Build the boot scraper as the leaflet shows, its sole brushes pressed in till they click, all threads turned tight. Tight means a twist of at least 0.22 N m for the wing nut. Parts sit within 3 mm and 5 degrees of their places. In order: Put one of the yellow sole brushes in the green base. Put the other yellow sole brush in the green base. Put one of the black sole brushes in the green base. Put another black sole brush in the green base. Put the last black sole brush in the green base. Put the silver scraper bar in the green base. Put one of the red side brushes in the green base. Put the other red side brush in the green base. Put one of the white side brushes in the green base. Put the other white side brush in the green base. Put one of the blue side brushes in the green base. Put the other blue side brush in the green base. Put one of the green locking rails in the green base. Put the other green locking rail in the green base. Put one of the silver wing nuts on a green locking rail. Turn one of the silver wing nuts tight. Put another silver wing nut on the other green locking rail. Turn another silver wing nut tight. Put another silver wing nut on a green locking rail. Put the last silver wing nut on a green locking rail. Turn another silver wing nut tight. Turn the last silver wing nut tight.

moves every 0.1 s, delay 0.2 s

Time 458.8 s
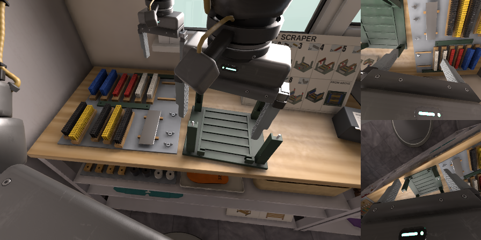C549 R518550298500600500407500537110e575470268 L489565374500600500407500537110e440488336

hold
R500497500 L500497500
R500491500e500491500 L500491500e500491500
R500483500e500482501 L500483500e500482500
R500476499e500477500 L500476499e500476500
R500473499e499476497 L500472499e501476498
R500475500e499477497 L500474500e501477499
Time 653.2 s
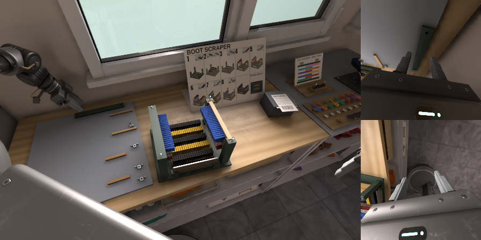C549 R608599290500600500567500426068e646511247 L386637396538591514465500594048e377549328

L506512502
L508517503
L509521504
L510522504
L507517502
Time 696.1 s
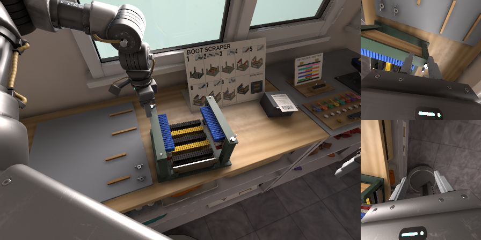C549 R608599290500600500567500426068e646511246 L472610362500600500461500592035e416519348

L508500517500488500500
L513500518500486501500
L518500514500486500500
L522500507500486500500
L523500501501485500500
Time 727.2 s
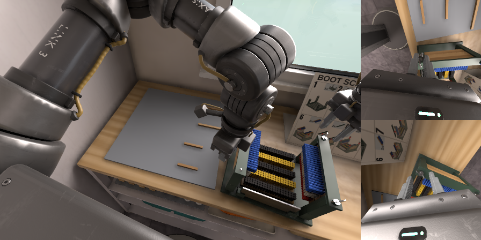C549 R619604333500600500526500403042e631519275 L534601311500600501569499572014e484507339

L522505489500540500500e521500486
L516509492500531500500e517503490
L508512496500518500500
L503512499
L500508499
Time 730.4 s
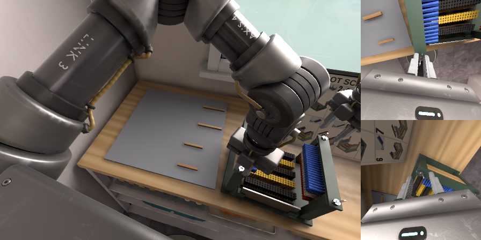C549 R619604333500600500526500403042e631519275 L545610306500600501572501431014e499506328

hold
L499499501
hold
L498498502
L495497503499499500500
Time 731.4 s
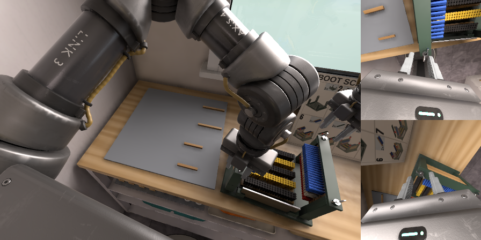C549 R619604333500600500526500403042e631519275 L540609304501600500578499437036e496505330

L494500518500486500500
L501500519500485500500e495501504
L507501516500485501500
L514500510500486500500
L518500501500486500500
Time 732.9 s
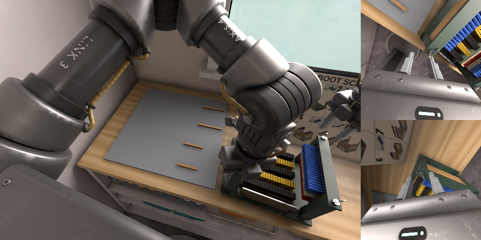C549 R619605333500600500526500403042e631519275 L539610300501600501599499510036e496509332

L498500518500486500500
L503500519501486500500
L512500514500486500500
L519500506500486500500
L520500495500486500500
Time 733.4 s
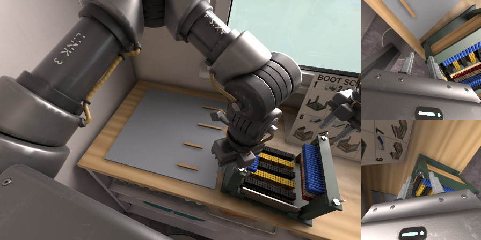C549 R619604333500600500526500403042e631519275 L537610308500600500593500536035e491509336

L518500486500486500500
L515500480501486500500
L511500478501486499500
L501500478500486499500
L491500481499486500500
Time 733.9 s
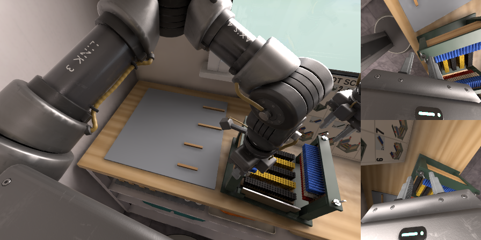C549 R619605333500600500526500403042e631519275 L546610303500600501581500559036e498512332

L484500490499486500500
L481500499500486500500e490498507
L482500506500486500500e487498509
L485500510500486500500e486498510
L492500516500486500500e488501509
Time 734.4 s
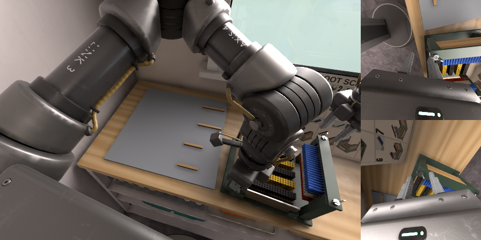C549 R619605333500600500526500403042e631519275 L540610297500600500563499577036e498513332

L500500518500487500500
L503500513500491501500
hold
hold
hold
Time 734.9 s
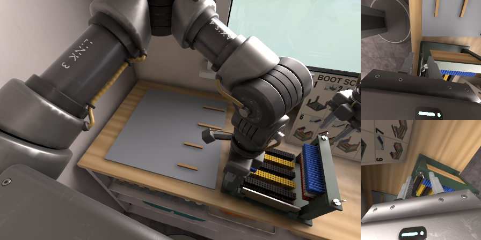C549 R619604333500600500526500403042e631519275 L538610304500600500546500589035e493513336

L509500503500495499500
L518500505500489500500
L523500501500486500500
L523501495500485500500
L519500488500486499500
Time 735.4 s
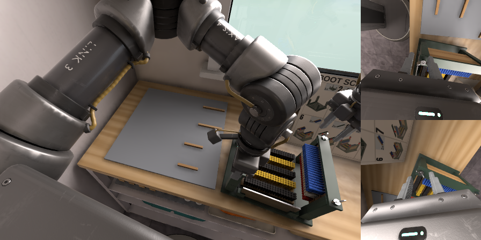C549 R619604333500600500526500403042e631519275 L543610305499600500537500593035e495514335

L514500483501486500500
L504500480501486500500
L496500480500486500500
L488500487499486499500
L484500495500486499500
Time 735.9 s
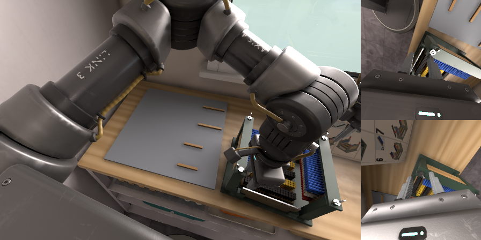C549 R619605333500600500526500403042e631519275 L549610298500600501511499599036e503516330

L481500503500486500500
L482500507500486501500e487498510
L489500515500485500500e487497509
L498500520500486500500e489500509
L508500518500486501500
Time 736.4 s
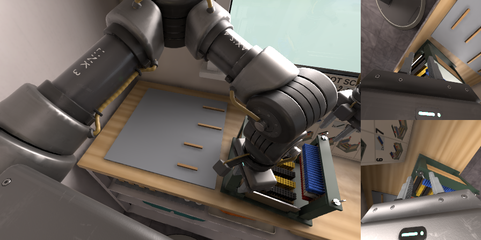C549 R619604333500600500526500403042e631519275 L542610297500600500486500599036e499517333

L516500513500487501496
L513500508500491500500
L506500506
L500500504500500499496
L498500504
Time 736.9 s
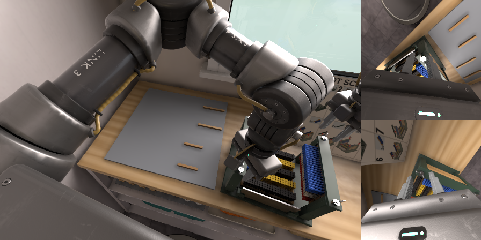C549 R619605333500600500526500403042e631519275 L546610304499600500465500594031e498518335

L498500502500500500496
L499500501500501500500
L500500500501508500496
L500500500501518500500
L500500500500532500496
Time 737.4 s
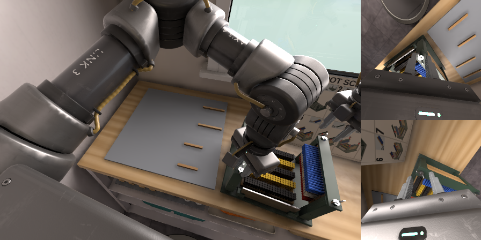C549 R619605333500600500526500403042e631519275 L545611306500600500467500594019e497519336

L500500500500545500500e500491496
L500500500500553500496
L500500500500556500500
L500499500500557500496e501489494
L500499500500557500500
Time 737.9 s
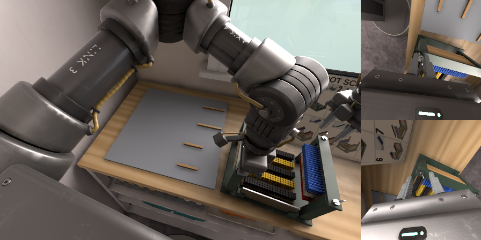C549 R619605333500600500526500403042e631519275 L545610306500600500538500593014e497515334

L500499500501558500500
L500499500501557500500e502489493
L500499500500557500500
L500499500500557500500e501488492
L501499500500557500500
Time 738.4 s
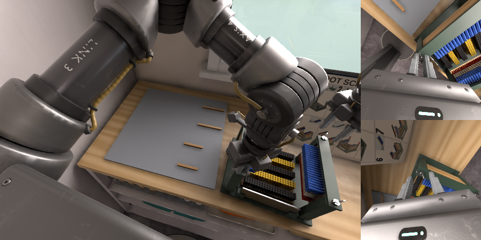C549 R619605333500600500526500403042e631519275 L545611306500600500599500514013e498510331

L501499500500557500500
L501499500500556499500e501489492
L501499500500552499500
L501499500500540500500
L501499500500528500500
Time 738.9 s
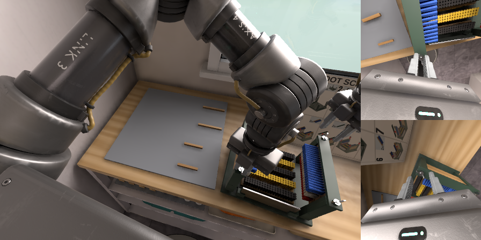C549 R619604333500600500526500403042e631519275 L545610306500600500565500424014e499505327

L501499500500515499500
L500499500500507499506
hold
hold
hold
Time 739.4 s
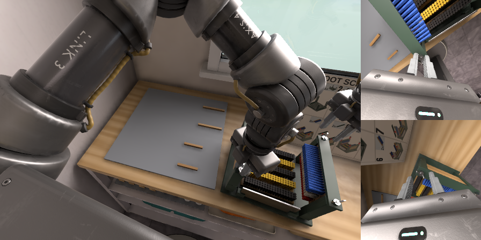C549 R619604333500600500526500403042e631519275 L545610306500600500538500407015e499503326

hold
hold
L500499500500502500527
hold
L500500500
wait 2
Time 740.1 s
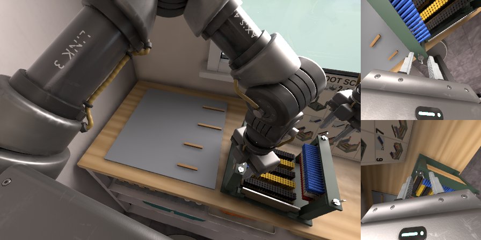C549 R619604333500600500526500403042e631519275 L545610306500600500536500407043e499503326

hold
L500489499
L500477499500500500538
L500464500
L499459500
L499464500e487475489
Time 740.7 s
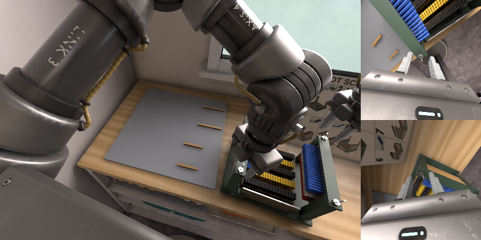C549 R619605333500600500526500403042e631519275 L546606305500600500536500407042e497500325

L500474500
L500486500
hold
hold
hold
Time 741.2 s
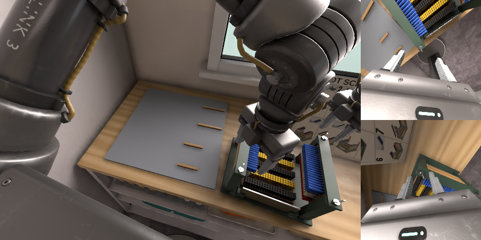C549 R619605333500600500526500403042e631519275 L545590306500600500536500407080e491489321

R500484500500500500538e495485498
R500467500e490471496
R499457499e488467494
R499459499e488471495
R500474500e491480497
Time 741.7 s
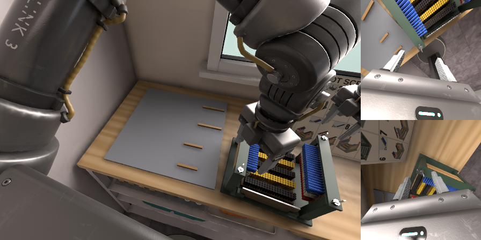C549 R619598333500600500526500403061e629513274 L545590306500600500536500407080e491489321

R500491500
hold
hold
hold
R499499500
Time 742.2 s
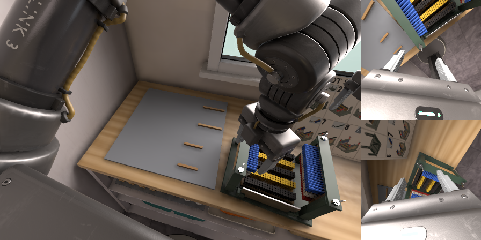C549 R619587333500600500526500403080e626505272 L545590306500600500536500407080e491489321

hold
hold
hold
hold
hold
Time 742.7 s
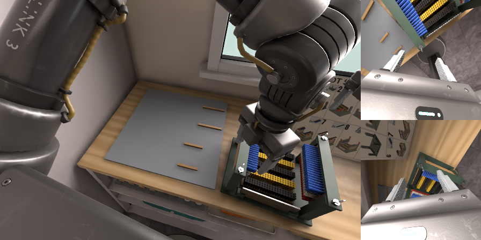C549 R619587333500600500526500403080e626505273 L545590306500600500536500407080e491489321

hold
hold
hold
hold
hold
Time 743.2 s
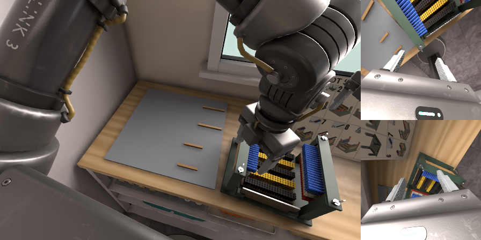C549 R619587333500600500526500403080e626505273 L545590306500600500536500407080e491489321

done
